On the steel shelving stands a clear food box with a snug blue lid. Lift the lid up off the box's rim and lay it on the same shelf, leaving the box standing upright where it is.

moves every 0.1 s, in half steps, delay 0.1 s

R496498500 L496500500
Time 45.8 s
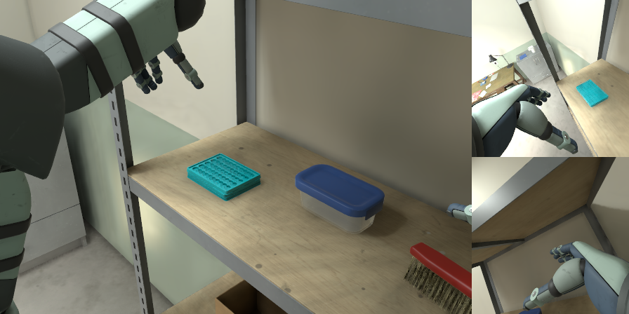C529 R563567352463506593587466537081t513490603i518589604m503590605r489590602e549592231 L477567430539591515572481433080t513510603i518411604m503411605r489410602e443546353

Lt500501500i500498500
Lt500507497i500492496m500495498r500498499
Lt500514493i500486492m500490494r500492496
Lt499517489i500481487m500482488r500488493
Lt500515488i500485489m500486490r500482487
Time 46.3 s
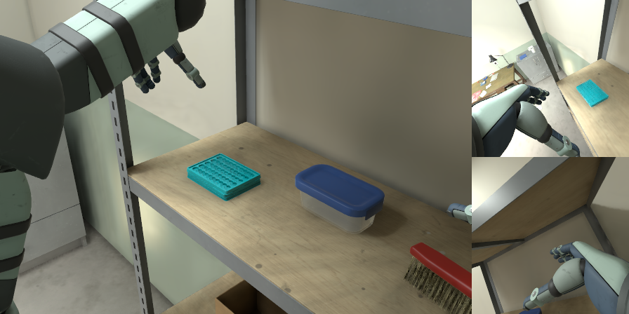C529 R563567352463506593587466537081t513490603i518589604m503590605r489590602e549592231 L478567430539591515572481433080t513519600i518404601m503404602r489406600e444546353

Lt499509491i500490491m500491493
Lt501504495i500495495m500494495
Lr500496497
hold
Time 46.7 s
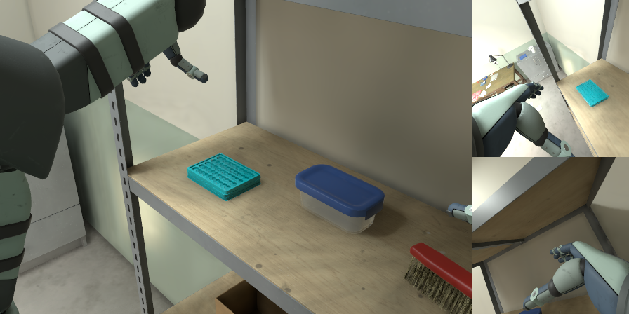C529 R563567352463506593587466537081t513490603i518589604m503590605r489590602e549592231 L477567430539591515572481433080t513531589i518390590m503391592r489390589e444546353

L498516504
L500542506e466492532
L509564515500506496500e440494566
L520574527502516492500e427500586
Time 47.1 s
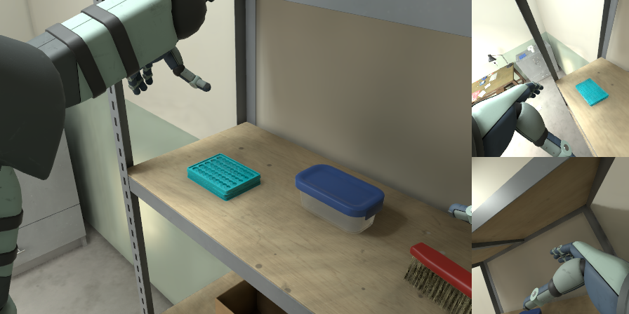C529 R563567351463506593587466537081t513490603i518589604m503590605r489590602e549592231 L478573431539591516571481432080t513531589i518390590m503389591r489389588e440545356

L530574536503524490500e429508582
L540564538505530486500
L544554537507534482500
L546546535507536482500
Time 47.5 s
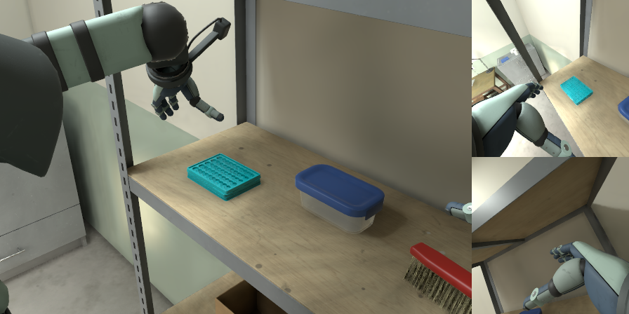C529 R562567352463506593587466537081t513490603i518589604m503590605r489590602e549592231 L486587438549587510556478420080t513531589i518390590m503389591r489389588e426546372

L544542535507536482500
L544540535507536482500
L542540537507536482500
L542540537505534482500
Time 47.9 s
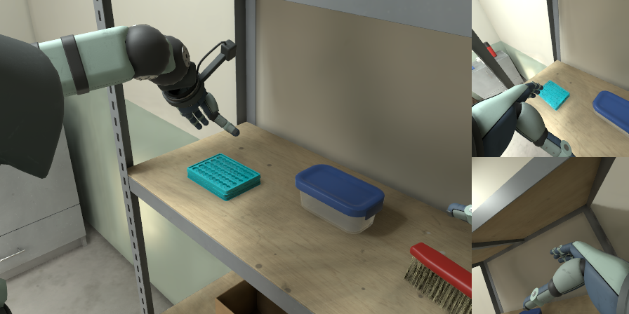C529 R563567352463506593587466537081t513490603i518589604m503590605r489590602e549592231 L497595445560580500530476408080t513531589i518390590m503389591r489389588e417552384

L542540537505534482500
L542538537507536482500
L542538537507536482500
L544540537507536482500
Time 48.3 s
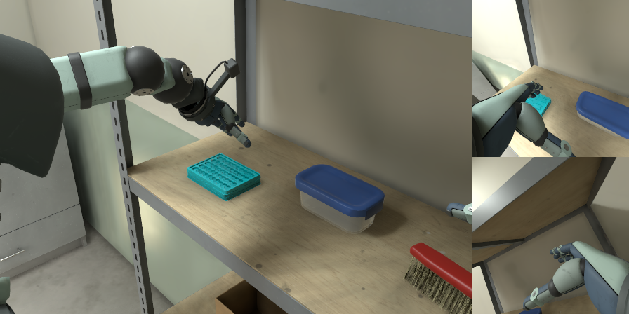C529 R563567352463506593587466537081t513490603i518589604m503590605r489590602e549592231 L506603452568572486503478402080t513531589i518390590m503389591r489389588e414560396

L544540537507534482500
L544538535507534482500
L544538535507536482500
L546538535507536482500
